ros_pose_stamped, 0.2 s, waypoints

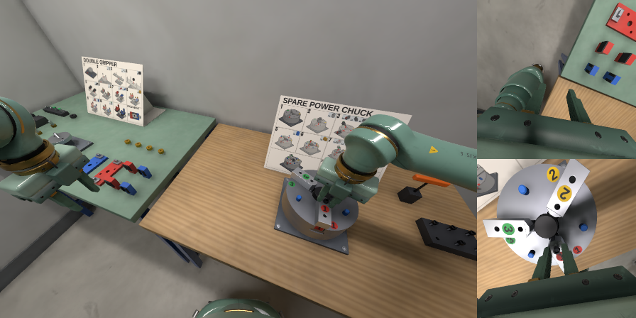R 375 -237 147, 1 1 -100, -58 -81 -1, 20. L 348 376 196, -1 0 -100, 99 -17 -1, 42. Base. Camera 153 1 537, 69 1 -72, 1 -100 0
right_pose: {position: {x: 0.3746, y: -0.2372, z: 0.1470}, orientation: {x: -0.952, y: 0.307, z: -0.003, w: 0.005}}
right_gripper: {position: 0.0205}
left_pose: {position: {x: 0.3480, y: 0.3760, z: 0.1963}, orientation: {x: -0.764, y: -0.645, z: 0.003, w: 0.001}}
left_gripper: {position: 0.0416}
base: {forward: 0.0000, left: 0.0000, turn_left: 0.000}

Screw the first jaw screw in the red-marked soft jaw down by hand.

right_pose: {position: {x: 0.3749, y: -0.2377, z: 0.1470}, orientation: {x: -0.998, y: 0.054, z: -0.001, w: 0.008}}
left_pose: {position: {x: 0.3478, y: 0.3757, z: 0.1966}, orientation: {x: -0.763, y: -0.646, z: 0.004, w: -0.005}}
